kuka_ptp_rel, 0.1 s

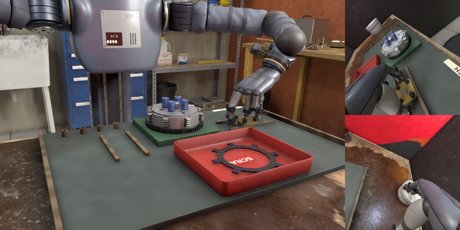R joints 110 69 -71 117 -102 107 -117, 461 -345 297, 0 0 -100, 92 -39 0, 96, tips 15 -12 123, 21 106 124, 4 106 125, -13 107 122, -28 104 102. L joints 81 64 -89 102 116 -60 -58, 476 231 25, 0 -1 -100, -6 100 -1, 66, tips 15 -7 125, 24 -87 126, 7 -88 125, -10 -40 66, -22 -39 60. Torso joints 519. Camera 1061 -232 268, -87 38 -31, 40 92 2

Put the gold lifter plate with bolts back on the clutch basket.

R: PTP_REL {A1 -0.01, A2 -0.05, A3 -0.02, A4 -0.05, A5 -0.03, A6 0.00, A7 0.00}
L: PTP_REL {A1 -0.02, A2 -0.03, A3 0.00, A4 -0.07, A5 0.03, A6 -0.02, A7 -0.04}
L: GRIP(65.7)
